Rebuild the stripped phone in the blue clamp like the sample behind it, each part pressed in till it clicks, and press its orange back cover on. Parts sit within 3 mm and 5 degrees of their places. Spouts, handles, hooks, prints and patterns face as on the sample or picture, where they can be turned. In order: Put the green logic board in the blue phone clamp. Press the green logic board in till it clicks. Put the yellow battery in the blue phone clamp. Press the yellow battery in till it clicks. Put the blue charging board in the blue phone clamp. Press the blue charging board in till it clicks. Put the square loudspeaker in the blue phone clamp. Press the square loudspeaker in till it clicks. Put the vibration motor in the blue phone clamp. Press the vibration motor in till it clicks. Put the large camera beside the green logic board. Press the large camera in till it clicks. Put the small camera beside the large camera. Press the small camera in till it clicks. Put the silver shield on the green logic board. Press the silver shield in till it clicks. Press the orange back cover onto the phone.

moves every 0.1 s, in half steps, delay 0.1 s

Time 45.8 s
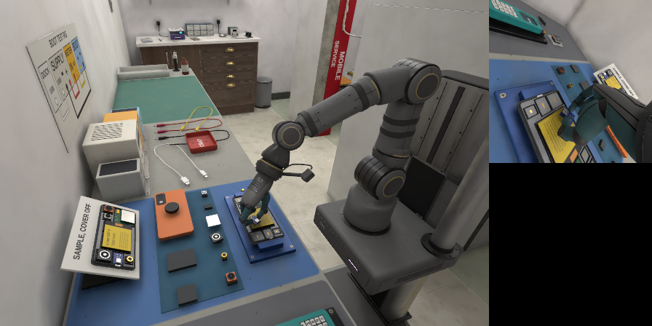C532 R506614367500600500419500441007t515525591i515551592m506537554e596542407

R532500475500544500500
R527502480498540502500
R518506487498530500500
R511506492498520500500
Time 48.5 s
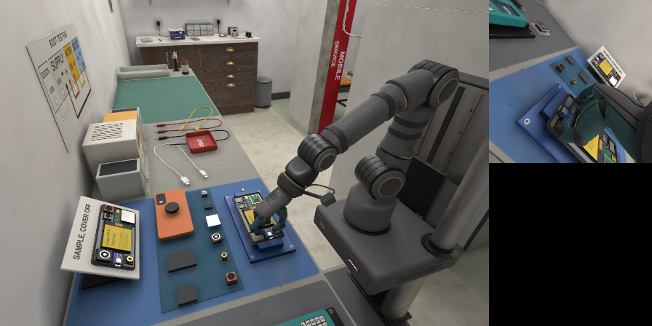C532 R512618362500600500406500466012t514522591i514555592m506537557e602543405

R498498500m500500505
R498494500
R498492500
R500488500
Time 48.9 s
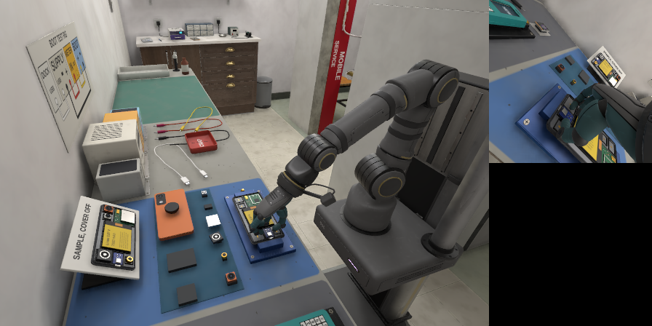C532 R512617362500600500406500466012t514522591i514556592m506537562e602543405

R500488500
Rm500500501
hold
hold
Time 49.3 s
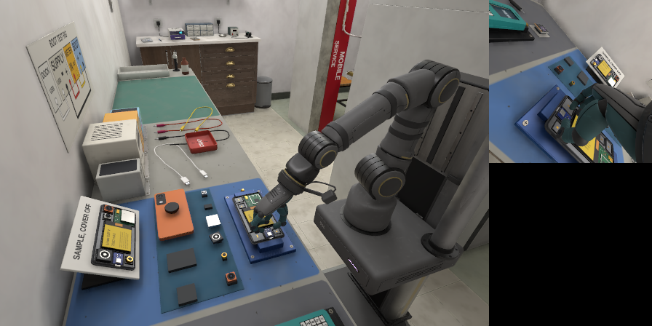C532 R512616362500600500406500466012t514522591i514556592m506537562e603543405

hold
Rt501505500i501495500
R500502500
Rt500504500i501495500
R500504500t500502500i501495500
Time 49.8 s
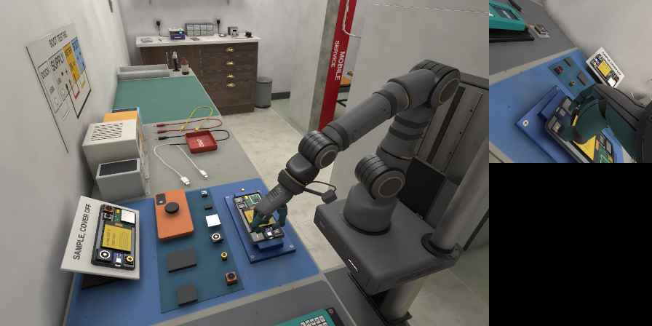C532 R512616362500600500406500466006t515526591i515551592m506537562e603543405

Rt500502500i500496500
R500504502i500497500
Rt500502500
R500504502t500503500
